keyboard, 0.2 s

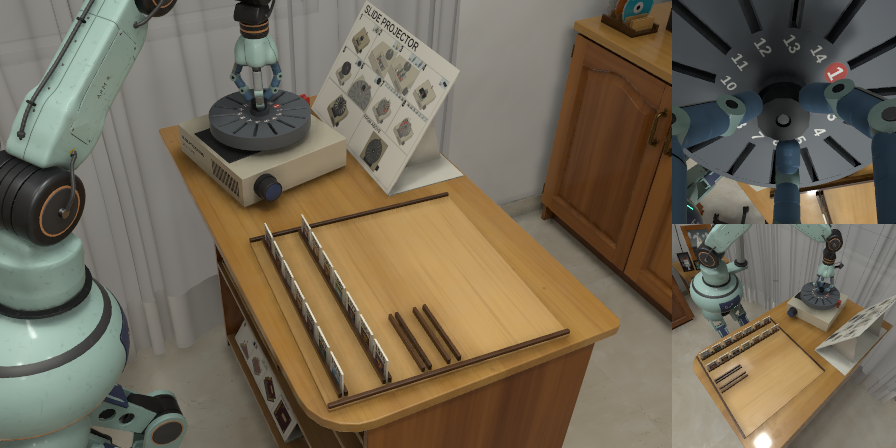R -166 758 1424, 0 100 0, 91 0 -42, 33, tips 0 -25 145, 24 6 145, -20 15 145. Base. Camera 918, 0 61 79, 100 0 0

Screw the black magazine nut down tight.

> r4
